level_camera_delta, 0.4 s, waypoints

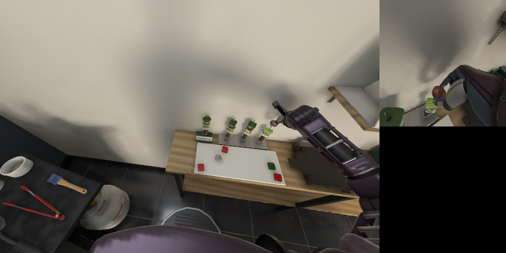R 392 455 379, -16 94 30, 85 -2 52, 13, tips 13 21 104, 13 56 105, 6 37 53, -8 35 47, -18 35 43. Base. Head 8 52. Camera 649, 0 79 62, 100 0 0

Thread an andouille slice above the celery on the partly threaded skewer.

R500543500500500500488t501508498i501492498m500500500r500499501l500500500 B500500500
